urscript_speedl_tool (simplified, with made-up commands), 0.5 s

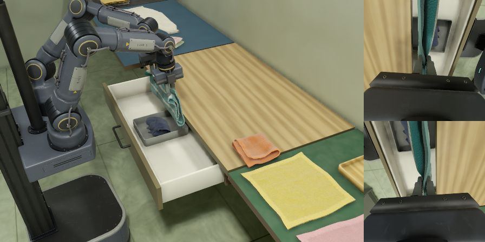R -71 749 1221, 7 100 4, 92 -8 38, 9. L -139 748 1377, 7 100 2, -92 7 -39, 9. Base. Camera 1032, -2 59 81, 100 4 0

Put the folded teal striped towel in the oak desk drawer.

right: speedl(in_tool([-0.222, -0.005, 0.102, 0.01, -0.02, -0.01]), a=5)
right: rq_move(241)
left: speedl(in_tool([0.219, 0.006, 0.108, -0.01, 0.10, 0.00]), a=5)
left: rq_move(242)
set_base([0.000, 0.000, 0.000])
